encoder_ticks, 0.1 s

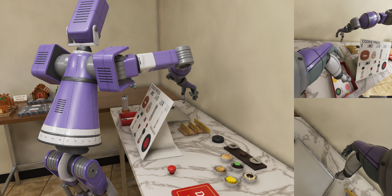R joints 118 50 -124 88 -128 57 -88, 601 -341 128, 6 -4 -100, 83 -55 7, 70, tips 15 5 124, 23 90 125, 6 90 125, -10 40 66. L joints 75 32 -50 79 112 -79 -4, 463 26 213, -63 -43 -65, -56 83 0, 51, tips 15 -2 125, 15 -91 126, 6 -43 74, -10 -40 66. Torso joints 490. Base. Camera -842 -791 559, 85 45 -26, 45 -89 -4
3393,2612,642,3051,588,2697,1044,70,15,5,124,23,90,125,6,90,125,-10,40,66,2905,2408,1477,2945,3322,1154,2007,51,15,-2,125,15,-91,126,6,-43,74,-10,-40,66,490,0,0,2048

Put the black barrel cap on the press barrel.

3394,2729,637,3118,545,2663,995,70,15,4,124,23,90,125,7,89,125,-10,40,66,2904,2408,1477,2945,3322,1154,2006,51,15,-1,125,15,-91,126,6,-43,74,-10,-40,66,491,0,0,2048
